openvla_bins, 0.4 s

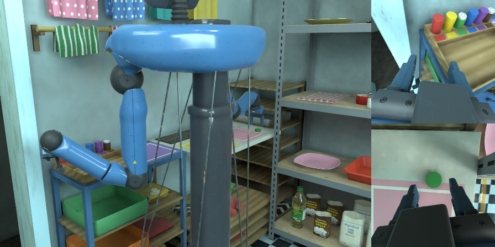R 446 -4 2195, 24 77 60, 87 11 -49, 58. L -515 132 1419, -24 32 92, 96 -8 28, 60. Base. Camera 1323, -1 -97 -24

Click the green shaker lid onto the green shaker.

133 148 143 128 128 128 158 128 128 128 128 128 128 163 128 128 128
